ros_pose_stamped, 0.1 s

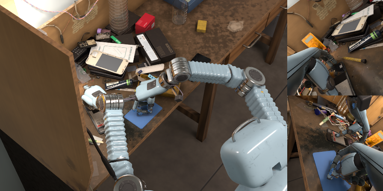R 703 -88 779, -17 -14 -97, 76 61 -22, 0, tips 23 77 127, 24 92 125, 5 62 78, -10 58 73, -21 58 67. L 850 20 784, -7 1 -100, -96 29 7, 108, tips 13 -20 126, 25 -155 128, 6 -155 127, -9 -63 72, -21 -61 62. Camera 79 683 2145, 39 -47 -79, -77 -64 0
right_pose: {position: {x: 0.7027, y: -0.0885, z: 0.7785}, orientation: {x: -0.429, y: -0.896, z: 0.101, w: 0.049}}
right_gripper: {position: 0.0000}
right_thumb: {thumb_x: 0.0226, thumb_y: 0.0771, thumb_z: 0.1273}
right_index: {index_x: 0.0239, index_y: 0.0918, index_z: 0.1248}
right_middle: {middle_x: 0.0054, middle_y: 0.0623, middle_z: 0.0784}
right_ring: {ring_x: -0.0098, ring_y: 0.0582, ring_z: 0.0725}
right_little: {little_x: -0.0206, little_y: 0.0577, little_z: 0.0668}
left_pose: {position: {x: 0.8502, y: 0.0200, z: 0.7842}, orientation: {x: 0.596, y: -0.802, z: -0.027, w: 0.024}}
left_gripper: {position: 0.1080}
left_thumb: {thumb_x: 0.0126, thumb_y: -0.0202, thumb_z: 0.1257}
left_index: {index_x: 0.0246, index_y: -0.1552, index_z: 0.1277}
left_middle: {middle_x: 0.0061, middle_y: -0.1554, middle_z: 0.1274}
left_ring: {ring_x: -0.0093, ring_y: -0.0628, ring_z: 0.0716}
left_little: {little_x: -0.0207, little_y: -0.0610, little_z: 0.0624}

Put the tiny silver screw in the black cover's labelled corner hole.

right_thumb: {thumb_x: 0.0222, thumb_y: 0.0772, thumb_z: 0.1276}
right_index: {index_x: 0.0236, index_y: 0.0918, index_z: 0.1250}
right_middle: {middle_x: 0.0054, middle_y: 0.0617, middle_z: 0.0792}
right_ring: {ring_x: -0.0102, ring_y: 0.0580, ring_z: 0.0731}
right_little: {little_x: -0.0192, little_y: 0.0576, little_z: 0.0669}
left_pose: {position: {x: 0.8412, y: 0.0219, z: 0.7835}, orientation: {x: 0.596, y: -0.802, z: -0.027, w: 0.025}}
left_thumb: {thumb_x: 0.0123, thumb_y: -0.0189, thumb_z: 0.1253}
left_index: {index_x: 0.0245, index_y: -0.1552, index_z: 0.1278}
left_middle: {middle_x: 0.0061, middle_y: -0.1553, middle_z: 0.1275}
left_ring: {ring_x: -0.0096, ring_y: -0.0630, ring_z: 0.0712}
left_little: {little_x: -0.0199, little_y: -0.0611, little_z: 0.0623}
